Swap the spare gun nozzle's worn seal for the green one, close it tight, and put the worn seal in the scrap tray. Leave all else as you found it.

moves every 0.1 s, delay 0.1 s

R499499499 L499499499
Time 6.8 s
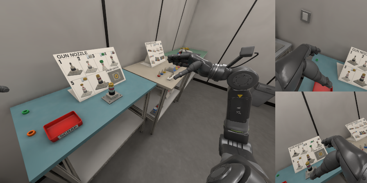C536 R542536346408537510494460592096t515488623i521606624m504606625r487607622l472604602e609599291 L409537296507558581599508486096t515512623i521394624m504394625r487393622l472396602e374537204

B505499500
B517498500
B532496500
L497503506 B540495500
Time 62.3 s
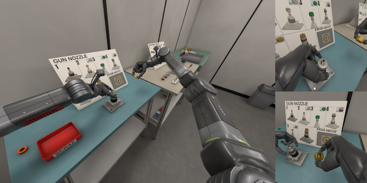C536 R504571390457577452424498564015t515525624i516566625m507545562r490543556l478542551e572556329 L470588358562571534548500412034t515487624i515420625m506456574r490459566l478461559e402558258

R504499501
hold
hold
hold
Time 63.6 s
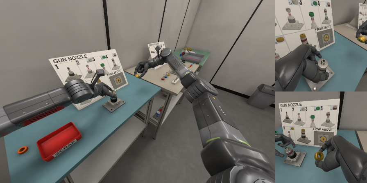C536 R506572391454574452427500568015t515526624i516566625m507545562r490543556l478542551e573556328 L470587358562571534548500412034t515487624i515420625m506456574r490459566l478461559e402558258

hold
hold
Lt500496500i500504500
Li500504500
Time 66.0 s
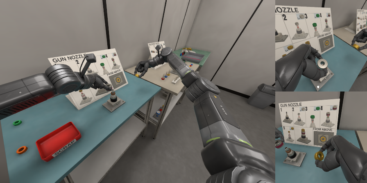C536 R506571391454575452427500568015t515526624i515566625m507545562r490543556l478542551e573554328 L465573351562571534549500413018t515476624i516431625m506456564r490458557l478459552e397550254

L475540468e475523471
L479544472e479524473
L482543475e483524475
L486540481e489524482
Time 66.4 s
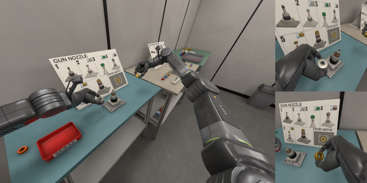C536 R507571391454574452427500568015t515526624i515566625m507545562r490543556l478542551e573554328 L456589341562571534549500413018t515476624i516431625m506455563r490458556l478459551e387559243

L492535488e494521488
L497529494
L499522497
L499513499
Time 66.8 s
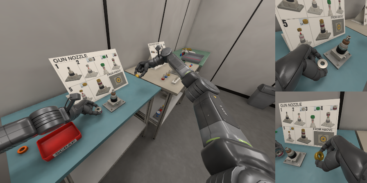C536 R507571391454574452427500568015t515526624i515566625m507545562r490543556l478542551e573555328 L453603336562571534548500412018t515476624i516431625m506455563r490458556l478459551e384567238

hold
L500500499
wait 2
Lt501493499i501507499
Lt500499500i500501500
Lt500501500i500499500
L499497499t500502500i500499500
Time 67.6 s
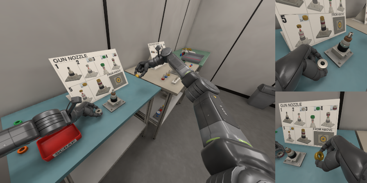C536 R507571391454575452427500568015t515526624i515566625m507545562r490543556l478542551e573555328 L453605337562571534548500412019t515477624i516430625m506455563r490458556l478459551e384570237

L499491499t500502500i500498500
L499482499t500502500i500498500
L500470499t500508500i500493500m500501504r500501502l500501502
L502462502t500502500i500498500m500501506r501503503l500501504e501476506
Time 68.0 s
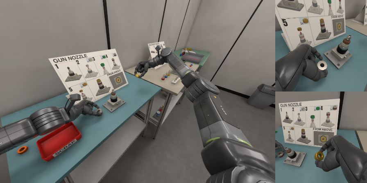C536 R507571391454574452427500568015t515526624i515566625m507545562r490543556l478542551e573555328 L453601337562571534548500412023t515479624i516427625m506455563r490458556l478459551e384568237

L508459513m500501507r500501506l500501503e508473516
L515461525m500500506r500501504l501501505e517475526
L521466534m500500505r500500503l501501504e525480534
L522473535r500500502l501501504e528484534
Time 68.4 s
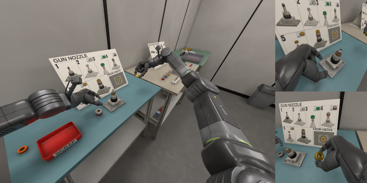C536 R507571391454575452427500568015t515526624i515566625m507545562r490543556l478542551e573555329 L457586343562571534548500412025t515481624i516426626m506456572r490460562l478460556e387559243

L521485530r500500502
L519494523r500500502
L517505515r500500502
L515510511r500500502
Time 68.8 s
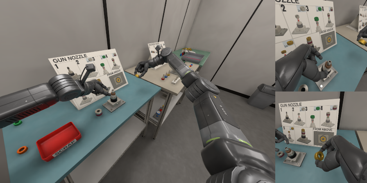C536 R506571391454574452427500568015t515526624i515566625m507545562r490543556l478542551e573555328 L465582354562571533548499412025t515481624i516426626m506456574r490460564l479461559e396555253

L513512507
L510510505
L506506502
L502502500
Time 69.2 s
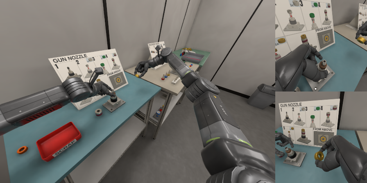C536 R506571391454575452427500568015t515526624i515566625m507545562r490543556l478542551e573554328 L470586358562571534548500412025t515481624i516426626m506456574r490460566l479461559e401558258

hold
hold
hold
Lt500496500i500505500
hold
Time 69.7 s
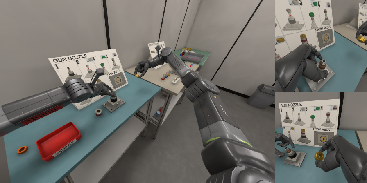C536 R507571391454575452427500568015t515526624i515566625m507545562r490543556l478542551e573555328 L470587358562571534548500412025t515481624i516426626m506456574r490460566l479461559e402558258

Lt500496500i500505500
Lt500496500i500505500
Rt500514496 Lt500496500i500505500
Li500505500
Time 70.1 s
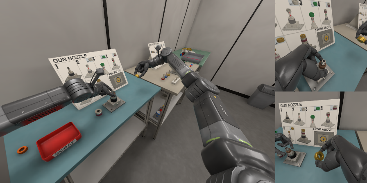C536 R507571391454574452427500568015t514526624i515566625m507545562r490543556l478542551e573555328 L470587358562571534548500412017t515476624i516432626m506456574r490460566l479461559e402558258

Lt500496500i500505500
Lt500496500i500506500
Li499501499
Lt500497499i500505498
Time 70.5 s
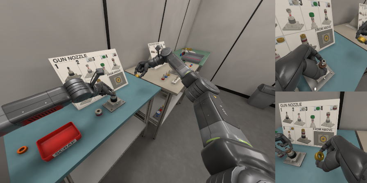C536 R506571391454574452427500568015t513526624i515566625m507545562r490543556l478542551e573555328 L470587358562571534548500412012t515473625i515436626m507456574r490460566l479461559e402558258

Lt500493498i501509497m500500498r500499498l500499498
Lt500489497i502513496m500500497r500500497l501500497
L500495498
Rt503515496 L500487498i502512497m500500497r500500497l501499497
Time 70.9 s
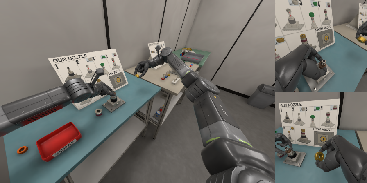C536 R506571391454574451427500568015t513526624i515566625m507545562r490543556l478542551e573555328 L470587358562571534548500412011t515472624i515437625m507456572r490460564l479461557e402558258

L500480498m500500497r500500497l501500498e502487501
L500475498m500500497l500500498e502484501
L498475496500500501500m500500497r500500497l500500498e501484500
L496475492500500502500e498485497
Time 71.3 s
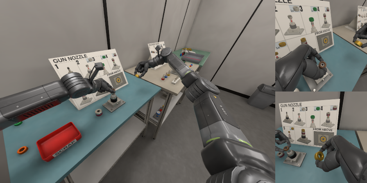C536 R506571391454574452427500568015t514526624i515566625m507545562r490543556l478542551e573554328 L470580358562571534548500412011t515472624i515437626m507456568r490460561l479461555e402554258

L489480483499501503500m500500497r500499497l500499498
L480490471498501503500
L472500461498501504500t502489497m500500497l500499498
L468507456498501504500r499499499e468500466
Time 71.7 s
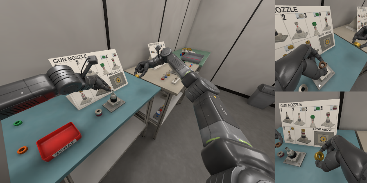C536 R506572391454574452427500568015t514526624i515566625m507545562r490543556l478542551e573555328 L464574351559574532548500412011t515472624i515437626m507456565r490459558l479460552e398550254

L468511455498502504500e469501463
L468513454497502504500m500499498r500499499l500499499e471503461
L469513454497502505500e474504460
L469513454497501505500e476504458
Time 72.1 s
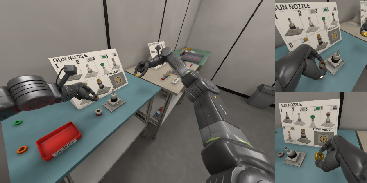C536 R507571391454575452427500568015t514526624i515566625m507545562r490543556l478542551e574554328 L452578334556578530546501411011t516472624i515437626m507455563r490459557l478459551e386550240

L469513454497501504500t500489497r499498499e478503455
L469513455497501504500e480504453
L468514454497502504500e484504452
L469514455497502505500e485505449
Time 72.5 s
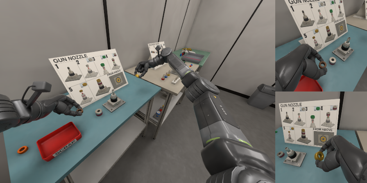C536 R507571391454574452427500568015t514526624i515566625m507545562r490543556l478542551e573555328 L440584317551582526545501411011t515472624i515437626m507455562r490457556l478458551e377551223

L472516459498502504500e490505453
L477520466498501504500e493508461
L484522476498501504500
L491521487498501503500
